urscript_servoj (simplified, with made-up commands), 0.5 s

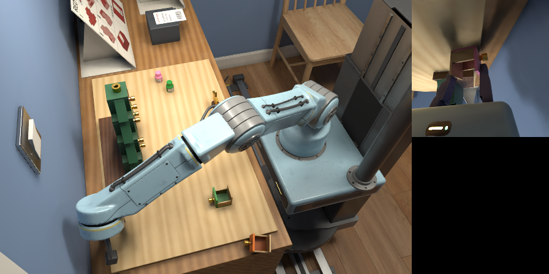R joints -31 55 -17 56 -39 86 73, 697 186 853, 13 -43 -89, 96 28 0, 43. Torso joints 381. Camera 552 618 1678, -16 -59 -79, -97 25 0
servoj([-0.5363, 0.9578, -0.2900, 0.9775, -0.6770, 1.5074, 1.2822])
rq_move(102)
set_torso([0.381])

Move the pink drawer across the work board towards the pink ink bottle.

servoj([-0.5419, 0.9118, -0.2843, 0.9831, -0.6947, 1.5163, 1.2077])
rq_move(120)
